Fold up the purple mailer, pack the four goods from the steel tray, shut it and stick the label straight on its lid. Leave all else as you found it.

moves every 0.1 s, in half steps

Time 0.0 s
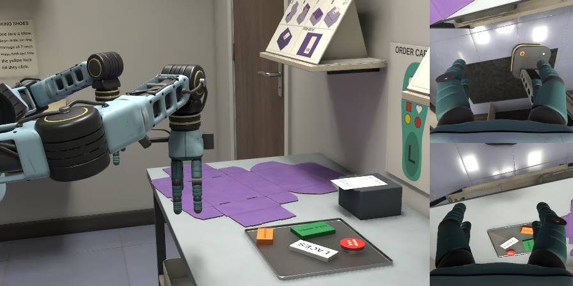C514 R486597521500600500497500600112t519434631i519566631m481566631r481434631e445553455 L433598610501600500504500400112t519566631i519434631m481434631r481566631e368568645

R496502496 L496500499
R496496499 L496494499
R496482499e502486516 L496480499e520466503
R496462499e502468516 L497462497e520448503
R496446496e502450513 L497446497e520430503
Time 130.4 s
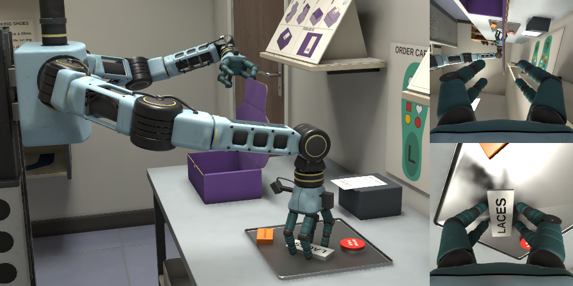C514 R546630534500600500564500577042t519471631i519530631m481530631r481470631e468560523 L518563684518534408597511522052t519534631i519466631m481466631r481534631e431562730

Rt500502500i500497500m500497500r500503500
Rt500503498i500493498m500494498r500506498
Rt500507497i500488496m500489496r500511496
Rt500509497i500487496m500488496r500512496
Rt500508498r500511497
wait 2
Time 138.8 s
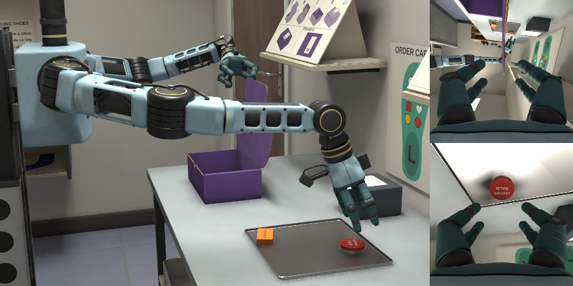C514 R573616536534594501497500600065t519459631i519540631m481541631r481459631e474557531 L518563684518534408597511522052t519534631i519466631m481466631r481534631e431562730

R487564504
R487560504
R486548503
R484536504
R484522504
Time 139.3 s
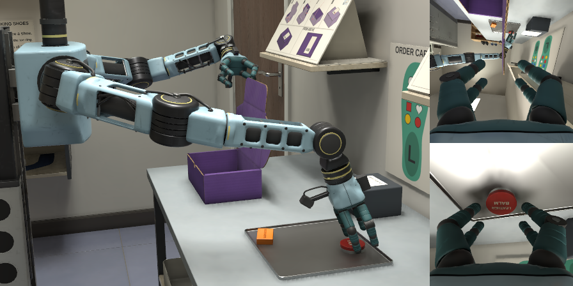C514 R573627536534594501497500600065t519459631i519540631m481541631r481459631e475562535 L518563684518534408597511522052t519534631i519466631m481466631r481534631e431562730

R483510503500500500500
hold
Rt500507500i500494500m500494500r500506500
Rt500513500i500488500m500487500r500512500
Rt500513500i500488500r500512500
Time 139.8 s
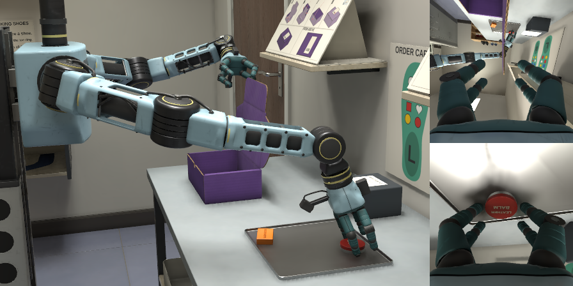C514 R573629536534594501496500600054t519466631i519536631m481536631r481464631e476562536 L518563685518534408597511522052t519534631i519466631m481466631r481534631e431562730

Rt500502500i500496500m500497500r500504500
Rt500503500i500492499m500494499r500506499
Rt500506499i500487498m500490498r500510498
Rt500508499m500489498r500511498
Rt500511498i500485497m500490498r500510498
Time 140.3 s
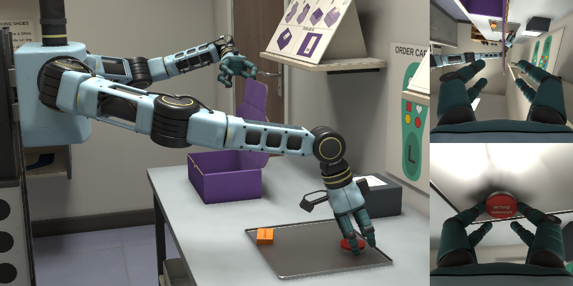C514 R573629536534594501496500600046t519469631i519531631m481523629r481477629e476562536 L518563685518534408597511522052t519534631i519466631m481466631r481534631e431562730

Rt500512498i500484497m500493499r500507499
hold
hold
hold
R486472503
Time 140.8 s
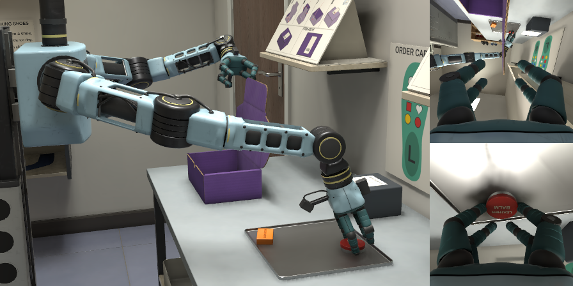C514 R573629536533594501496500600045t519470631i519532631m481516628r481484628e476562536 L518563684518534408597511522052t519534631i519466631m481466631r481534631e431562730

R484446504
R472426514500500497500
R452420529500498497500t500509498i500485497m500501500r500499500
R421432549500496497500m500502500r500498500
R395446567500494500500
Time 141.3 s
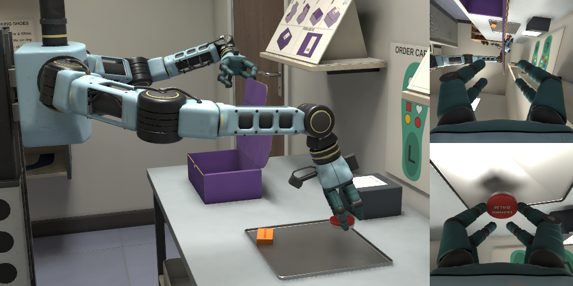C514 R566616541535594501495500600045t519470631i519532631m481517628r481483628e470557525 L518563684517534408597511522052t519534631i519466631m481466631r481534631e431562730

R374462583500494500500m500501500r500499500e453480440
R364470590501492501500t500510498i500484497m500499500r500501500
R359472595501492501500i500483496
R359474595501492501500
R361472593501492501500r500501500
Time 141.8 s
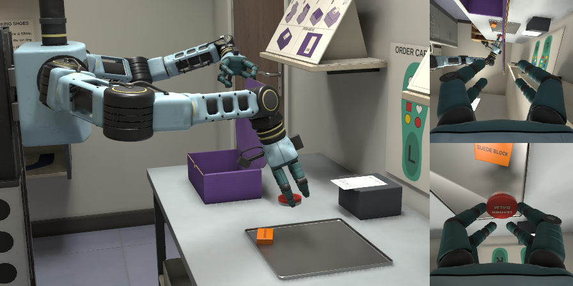C514 R540609559536593502491501600045t519470631i519532631m481516628r481484628e457553511 L518563684517534408597511522052t519534631i519466631m481466631r481534631e431562730

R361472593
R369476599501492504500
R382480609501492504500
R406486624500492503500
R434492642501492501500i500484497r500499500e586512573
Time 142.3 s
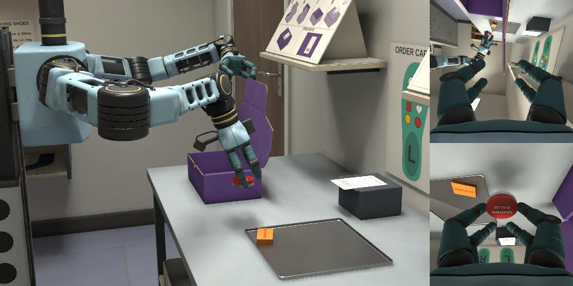C514 R516605580535594504486501599045t519470631i519532631m481516628r481484628e455552509 L518563684518534408597511522052t519534631i519466631m481466631r481534631e431562730

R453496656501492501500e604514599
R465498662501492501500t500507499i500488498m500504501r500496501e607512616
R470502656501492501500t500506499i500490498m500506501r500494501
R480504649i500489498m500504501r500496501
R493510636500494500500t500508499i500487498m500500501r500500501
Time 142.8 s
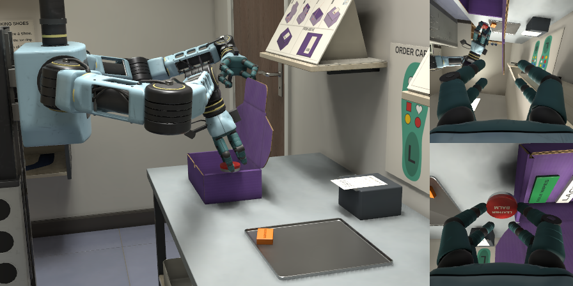C514 R511605611534594506482501598045t519470631i519532631m481521629r481479629e473555529 L518563685518534408597511522052t519534631i519466631m481466631r481534631e431562730

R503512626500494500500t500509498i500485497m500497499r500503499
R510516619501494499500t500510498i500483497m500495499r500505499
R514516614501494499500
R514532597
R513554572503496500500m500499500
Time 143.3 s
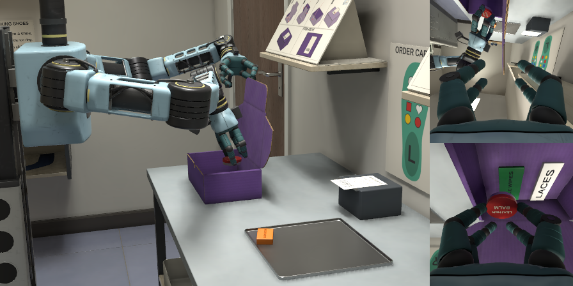C514 R513609634534594506478501598045t519471631i519532631m481516629r481484629e482557552 L518563685518534408597511522052t519534631i519466631m481466631r481534631e431562730

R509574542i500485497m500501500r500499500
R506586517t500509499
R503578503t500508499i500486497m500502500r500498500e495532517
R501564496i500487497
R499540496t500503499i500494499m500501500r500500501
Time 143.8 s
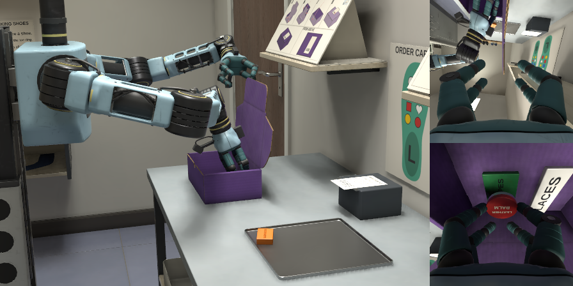C514 R514623638534594508477500597045t519470631i519532631m481518629r481482629e481563558 L518563685518534408597511522052t519534631i519466631m481466631r481534631e431562730

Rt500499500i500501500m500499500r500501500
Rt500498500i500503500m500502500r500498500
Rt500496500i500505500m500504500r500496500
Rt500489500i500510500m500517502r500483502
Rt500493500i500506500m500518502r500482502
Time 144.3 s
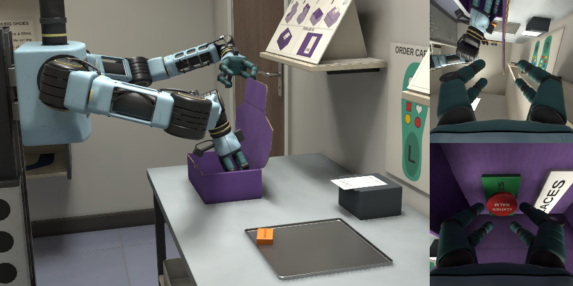C514 R514625638534594508477500597061t519462631i519539631m481527630r481473630e481564558 L518563685518534408597511522052t519534631i519466631m481466631r481534631e431562730

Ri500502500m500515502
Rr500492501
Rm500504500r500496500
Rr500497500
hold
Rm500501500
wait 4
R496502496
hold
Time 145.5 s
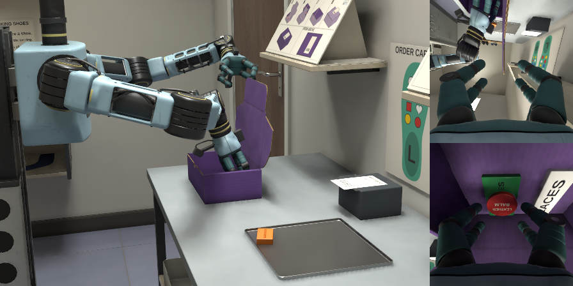C514 R514625638534594508477500597062t519461631i519540631m481538631r481461631e481564558 L518563685518534408597511522052t519534631i519466631m481466631r481534631e431562730

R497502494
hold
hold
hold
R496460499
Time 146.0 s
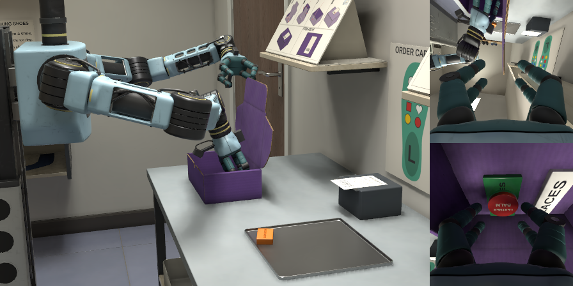C514 R514625638534594508477500597062t519461631i519540631m481538631r481461631e481564557 L518563685518534408597511522052t519534631i519466631m481466631r481534631e431562730

R494420494t500499500i500501500m500502500r500499500
R488398477500502500500
R483404452500504500500t500497500i500503500m500504500r500496500
R479430413500510500500
R476454379500514500500t500496500i500504500m500504500r500495500
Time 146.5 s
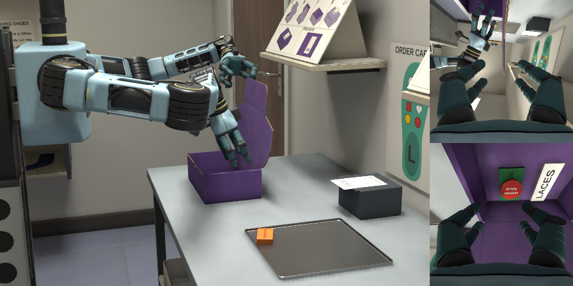C514 R512607630534594507480500598067t519458631i519542631m481542631r481458631e481558551 L518563685518534408597511522052t519534631i519466631m481466631r481534631e431562730

R477474357499516501500r500497500e465484387
R482482347499516501500e451486379
R496490344499516501500e442486387
R508496343499518501500e432490392
R520500343497518500500e427490400
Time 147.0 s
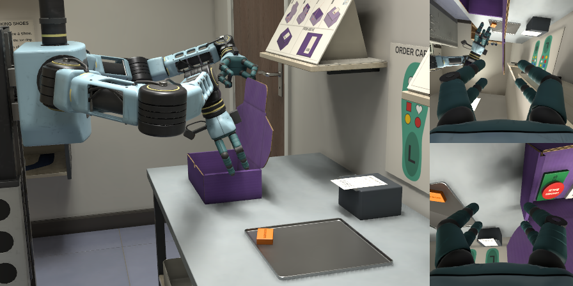C514 R511604600535594504491499600072t519456631i519544631m481544631r481456631e471555525 L518563685518534408597511522052t519534631i519466631m481466631r481534631e431562730

R523502343499518501500e423486410
R527506347499518501500
R532514350500518500500
R544530358499518499500
R552544364499518499500
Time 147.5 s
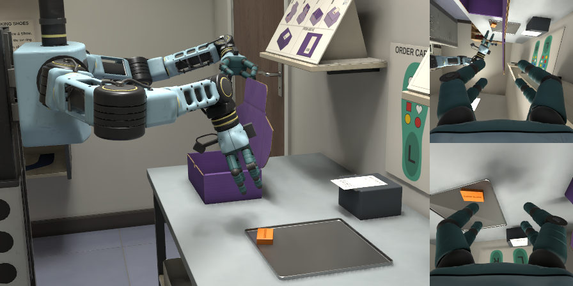C514 R519607570535594500503499600072t519456631i519544631m481544631r481456631e454552508 L518563685518534408597510522052t519534631i519466631m481466631r481534631e431562730

R560554368499518499500
R560554376499516499500
R543542410499512499500
R521524450
hold
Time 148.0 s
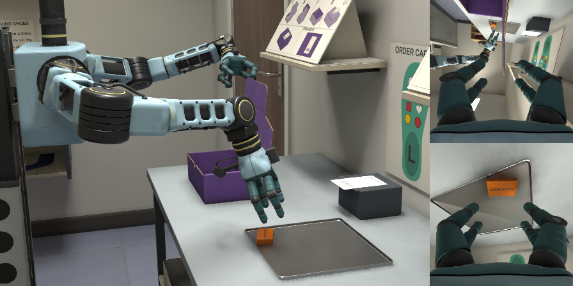C514 R529615551534594496512500599072t519456631i519544631m481544631r481456631e448553504 L518563684518534408597511522052t519534631i519466631m481466631r481534631e431562730

hold
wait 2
R497502500
hold
R497502503
hold
